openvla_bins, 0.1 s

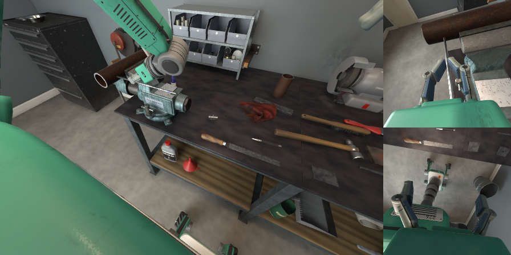R 274 -99 153, 0 67 75, 87 37 -33, 116. L -216 -182 522, -77 6 63, 44 -67 60, 6. Camera 500, 0 -66 -75

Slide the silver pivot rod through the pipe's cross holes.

128 128 128 128 128 128 255 127 127 129 128 128 128 12
